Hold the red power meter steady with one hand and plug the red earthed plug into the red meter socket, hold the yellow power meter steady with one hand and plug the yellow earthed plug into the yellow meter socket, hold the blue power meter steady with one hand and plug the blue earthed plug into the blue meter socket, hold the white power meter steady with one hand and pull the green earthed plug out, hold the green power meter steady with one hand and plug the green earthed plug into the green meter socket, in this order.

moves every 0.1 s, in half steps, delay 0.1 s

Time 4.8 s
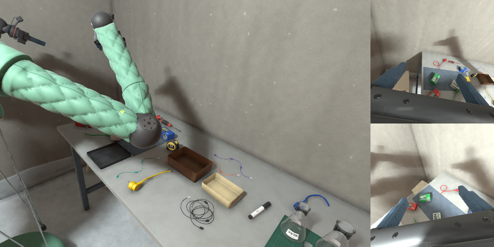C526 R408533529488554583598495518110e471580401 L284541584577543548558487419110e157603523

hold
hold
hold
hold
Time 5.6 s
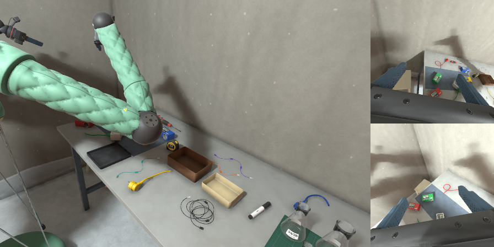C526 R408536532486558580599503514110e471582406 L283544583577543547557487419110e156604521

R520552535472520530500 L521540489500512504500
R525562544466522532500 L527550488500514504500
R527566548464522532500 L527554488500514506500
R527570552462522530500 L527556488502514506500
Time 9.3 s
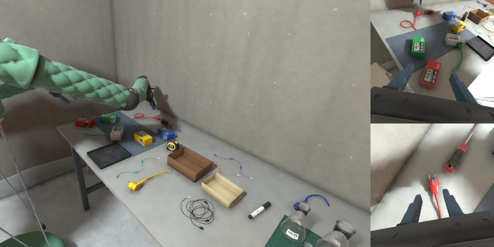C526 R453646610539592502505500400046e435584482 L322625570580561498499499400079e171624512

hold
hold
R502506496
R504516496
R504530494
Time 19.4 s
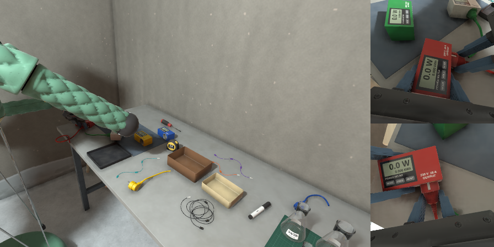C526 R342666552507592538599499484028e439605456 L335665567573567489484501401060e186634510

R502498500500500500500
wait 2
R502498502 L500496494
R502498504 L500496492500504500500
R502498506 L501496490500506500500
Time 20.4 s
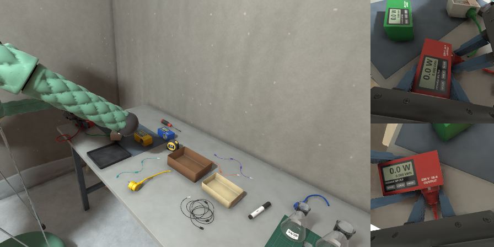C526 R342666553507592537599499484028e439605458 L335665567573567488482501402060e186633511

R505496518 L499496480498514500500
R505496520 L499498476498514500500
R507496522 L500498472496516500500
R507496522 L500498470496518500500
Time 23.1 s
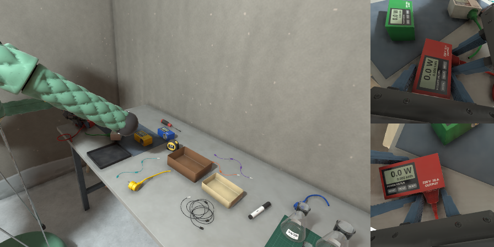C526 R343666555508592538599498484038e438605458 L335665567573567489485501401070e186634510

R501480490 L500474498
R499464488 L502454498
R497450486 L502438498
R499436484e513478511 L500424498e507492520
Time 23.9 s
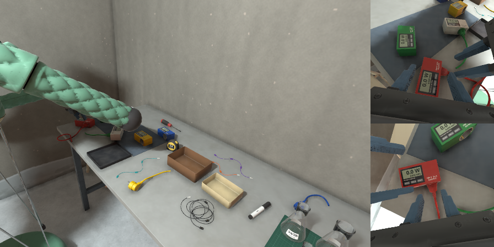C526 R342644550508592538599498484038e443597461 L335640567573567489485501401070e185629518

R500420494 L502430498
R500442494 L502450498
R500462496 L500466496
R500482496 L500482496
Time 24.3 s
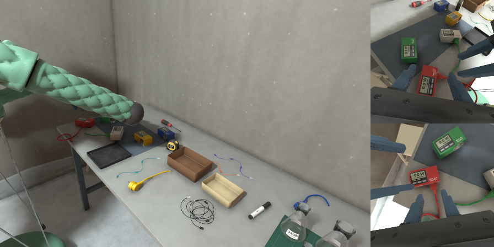C526 R342629549508592538599498484038e444592464 L335628567573567489485501401070e185626522

hold
hold
hold
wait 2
B500495500
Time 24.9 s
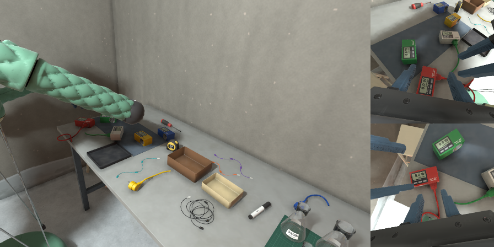C526 R342628549508592538599498484038e444592464 L335626567573567489485500401070e186626522

B499485500
B499475501
R508496492 B499466501
B498457501
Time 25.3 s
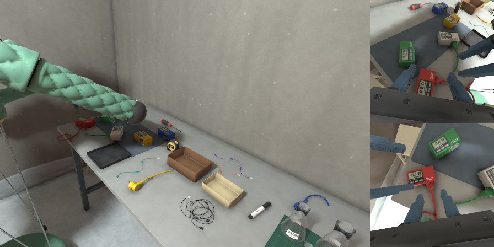C526 R348628545508592538599498484038e454592458 L342627564573567489485500401070e195626518

B498449501
B498444502
B498440502
B498437501
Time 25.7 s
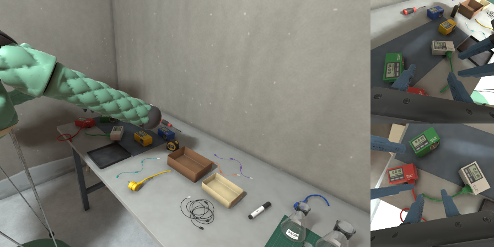C526 R368628534507592538599498485038e474592448 L361626553573567490485501401070e215626505

B498437501
B498440501
B497444501
B497447501
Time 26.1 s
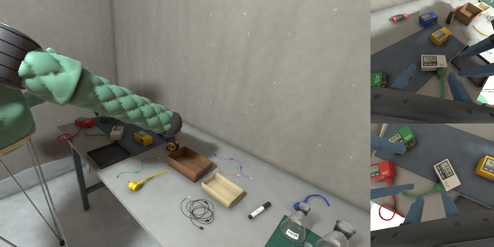C526 R391628522507592538599498485038e497592437 L384626540573567490486500401070e237626492

B498456501
B499463501
B499473500
B500484500
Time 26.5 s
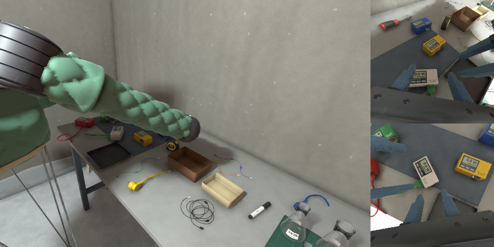C526 R406628513507592538599499485038e510592429 L400626531573567490486501401070e251626484

hold
hold
hold
hold
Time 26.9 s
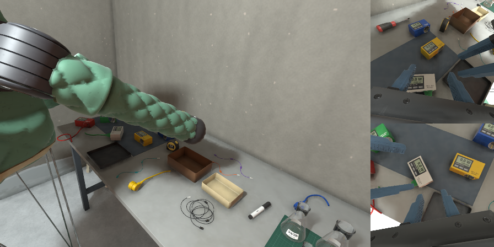C526 R408628512507592538599498485038e512592429 L402627531573567490486500401070e252626484

hold
hold
hold
hold
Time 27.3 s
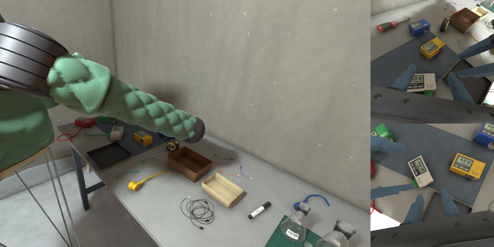C526 R408628512507592538599498485038e512592428 L402626530573567490486501401070e253626484

hold
hold
R510496493
R523496487
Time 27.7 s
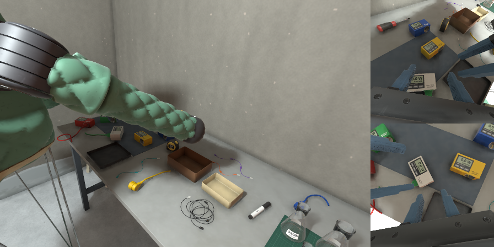C526 R408628512507592538599498485038e513592428 L401627531574567490486500401070e252626484

R541498478
R560498472500500500503 L502496494
R582496463 L505498488
R597496458500500502505 L509500479500502500500
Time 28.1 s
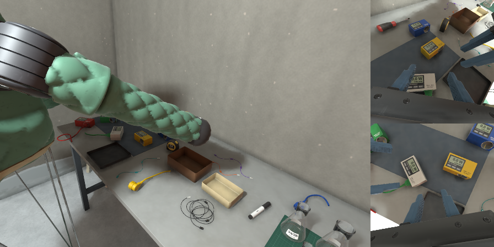C526 R419628507507592538599498485040e522589416 L402626530573567490486501401070e252626483

R605496454e568460400 L519502459500506500500
R603498452502500500503e562454400 L528502440500508500500
R605498452 L537504420500510500500
R607498452500500500500 L542504406500510500500
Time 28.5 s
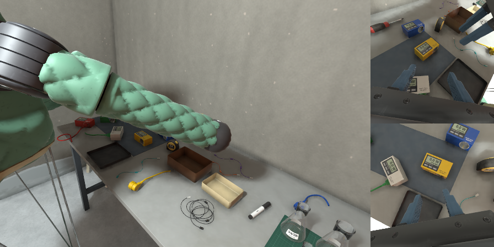C526 R441628498507592539599499485046e536580393 L406628520573567487482500402070e256629481

R605496454 L546502399500510500500
R605496454e540446396 L548500397500510500497
R603496454e534442400 L546500397500510500500
R603496456e526444403 L544500396500510500500
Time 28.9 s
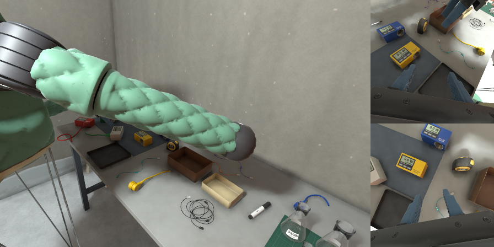C526 R465628488506592539599499485046e545568369 L417628498572567482475501403067e264635477

R605498454500500502500e518444403 L544500394500510500500
R603498454e514446403 L546502395500510500494
R589496459e507454422 L544502396500508500500
R574496466e504462440 L544504396500510500497
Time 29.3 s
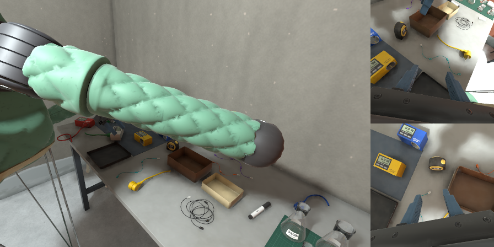C526 R488628478505592539599500485046e548556348 L428629476570568477468501405061e276642471

R553496477e502472460 L544506398498510500500
R533498486 L544508400498510500496
R514496493 L542512398500510500500e562528462
L542518398500512500500e561526458
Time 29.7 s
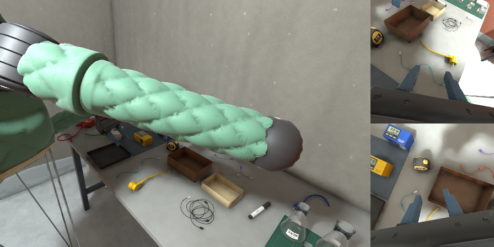C526 R499628474505592539599500485046e548551341 L438631453568568471461500408054e288649463

L540526404500512500500
L538538408500514500500
R496498500 L531546426500512500500
L521544445500510500500
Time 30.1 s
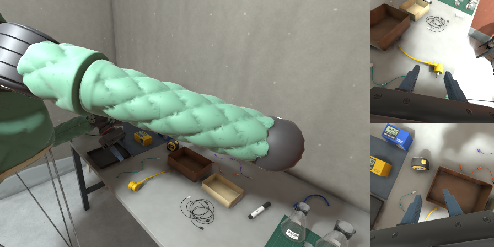C526 R499628473505592539599500485046e548551341 L447639432565568465452500412054e297652455

L512536465500508500500
L505526480
L500512492
L498504496500502500500
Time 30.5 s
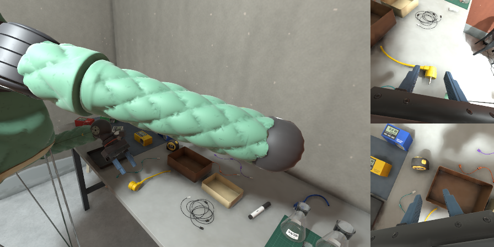C526 R499628474505592539599500485046e548551341 L450647426563568462448500414054e298653453

hold
hold
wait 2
R496496500 L496496502
R494496500 L494496502
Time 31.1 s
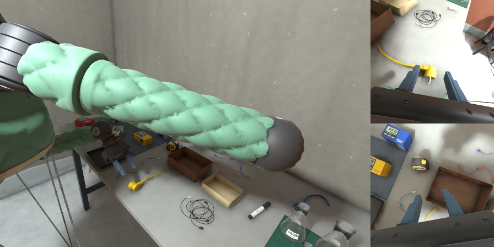C526 R499628474505592539599500485046e548551341 L450647426562568461448500415054e298653454

hold
hold
hold
L498506498
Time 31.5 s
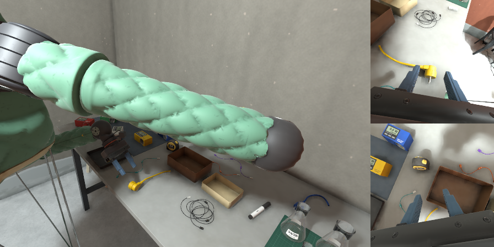C526 R498628474505592539599500485046e548551341 L450647426562568461448500415054e298653454

L498516496
L500528492500500498500
L503536490
L505542490e499506480
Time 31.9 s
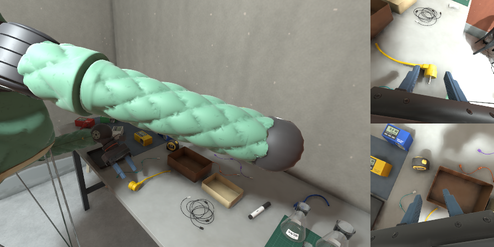C526 R498628474505592539599500485046e548551341 L451653425563568461447500415054e296653452

L506542492e501506482
L506540492
L506534492
L504526494
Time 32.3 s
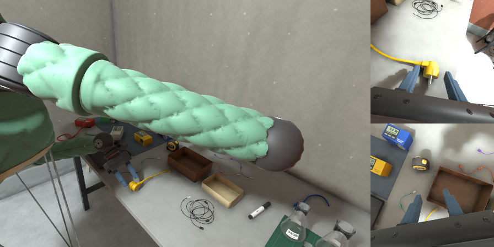C526 R498628474505592539599500485046e548551341 L453662423563568461447500415054e295654449

L502520496
L500514496
L500508498
hold
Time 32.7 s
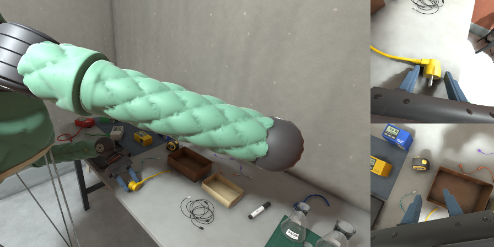C526 R498628474505592539599500485046e548551341 L453666423563568461447500415054e295654448

hold
L498496498498500500460
L498496498498500500460
L498498500500500500460
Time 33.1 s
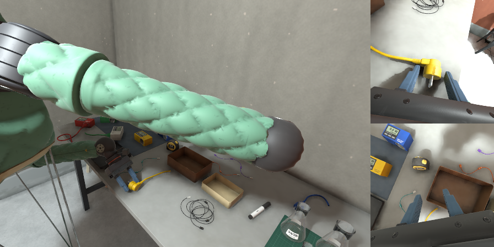C526 R498628474505592539599500485046e548551341 L453666422563567461448499415039e295654448

L498498500502500500461
hold
hold
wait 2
R494494498504498502500 L498488500
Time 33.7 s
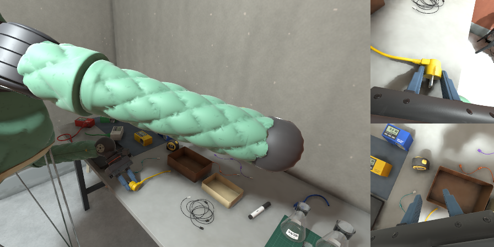C526 R498628474505592539599500485046e548551341 L453666423563568461448500415035e296654448

R488490493508496504500 L498478500
R481484483511492509500 L498460500
R476478472515486513500 L496442502
R470470458519484517500 L496418508500500498500
